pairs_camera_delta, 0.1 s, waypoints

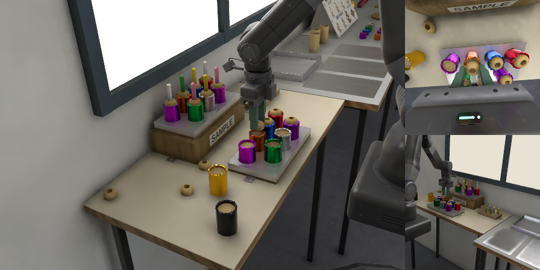R 148 -35 1035, 7 86 50, 52 -46 72, 34. Base. Camera 607, -7 -86 -50

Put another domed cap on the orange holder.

position x=+1 y=+12 z=+7 rotation rx=+0.0 ry=-0.1 rz=+0.2 grip=-8 | base forward=+0 left=+0 turn_left=+0.1
